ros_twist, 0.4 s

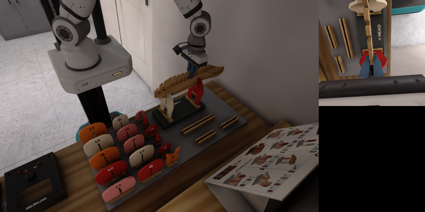R 408 366 1003, 0 0 -100, -100 1 0, 6. Base. Camera 853 -107 1495, -55 38 -74, 55 84 3

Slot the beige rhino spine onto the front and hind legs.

twist: {linear: {x: 0.001, y: 0.001, z: -0.109}, angular: {x: 0.00, y: 0.00, z: 0.00}}
gripper: {position: 0.001}
cmd_vel: {linear: {x: 0.000, y: 0.000}, angular: {z: 0.000}}
